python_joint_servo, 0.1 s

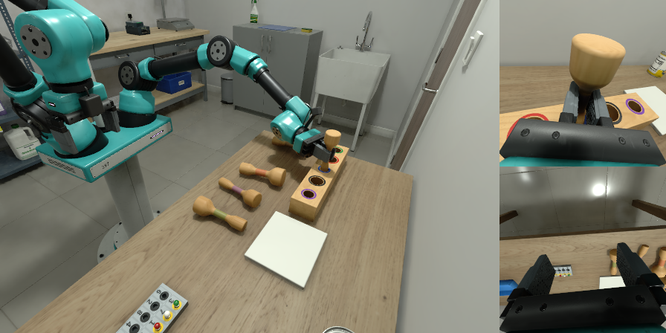R joints -2 8 115 -23 60 15, 477 -361 250, 0 0 -100, 0 100 0, 94. L joints -2 66 56 131 27 23, 937 36 114, 90 -43 -9, -43 -90 1, 15. Camera 980 -654 524, -33 74 -59, 90 42 4
right.servo_j([-0.040, 0.141, 2.004, -0.406, 1.049, 0.254])
right.gripper.move(0.094)
left.servo_j([-0.041, 1.156, 0.980, 2.282, 0.464, 0.400])
left.gripper.move(0.015)

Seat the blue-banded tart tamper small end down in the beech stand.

left.servo_j([-0.033, 1.177, 0.978, 2.296, 0.482, 0.379])
left.gripper.move(0.000)
